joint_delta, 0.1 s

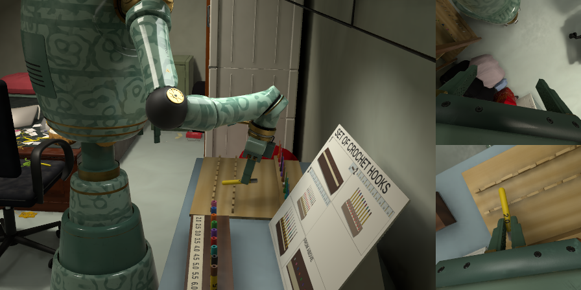R joints -27 43 20 111 99 -121 94, 211 -440 85, -15 19 -97, 78 63 0, 10. L joints -7 3 -8 110 46 -125 53, 300 211 20, 0 0 -100, 0 100 0, 110. Torso joints 438. Base. Camera -597 -1326 566, 59 74 -31, 78 -62 2

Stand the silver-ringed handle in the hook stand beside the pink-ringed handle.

R394390591637304562569490 L500500500501500499500500 B500500500
